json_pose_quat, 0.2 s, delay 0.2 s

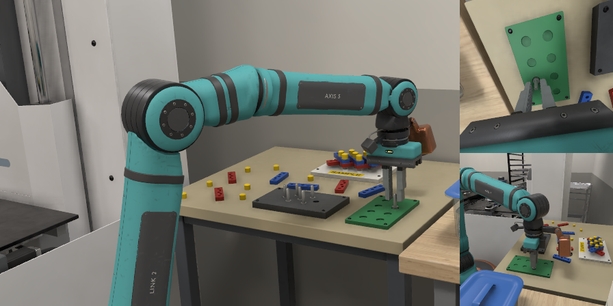R 730 -119 40, 0 0 -100, -21 98 0, 17. Camera -495 -1001 549, 63 74 -25, 74 -66 -8
{"arm": {"position": [0.730, -0.119, 0.040], "rotation": [0.001, -0.105, 0.995, -0.001], "gripper": 0.017}}

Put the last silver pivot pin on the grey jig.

{"arm": {"position": [0.729, -0.119, 0.056], "gripper": 0.000}}
